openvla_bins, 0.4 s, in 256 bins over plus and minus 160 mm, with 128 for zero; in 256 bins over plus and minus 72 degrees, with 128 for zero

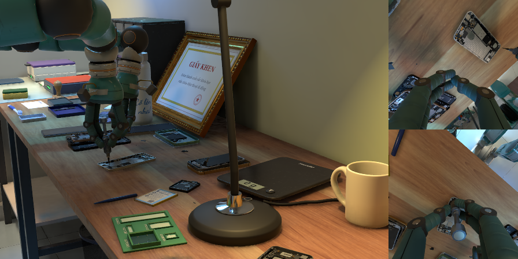R -195 25 1209, 3 97 24, -91 -8 41, 4, tips 0 -11 145, 12 10 146, -12 11 146. L -194 3 1367, -18 98 1, -34 -5 -94, 0, tips 0 4 144, 12 -4 146, -12 -5 146. Base. Camera 391, -2 -97 -25

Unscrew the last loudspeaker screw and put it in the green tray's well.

126 128 128 130 202 147 0 128 128 128 128 128 128 128 128 128 128 128 128 128 128 128 0 128 128 128 128 128 128 128 128 128 128 128 128
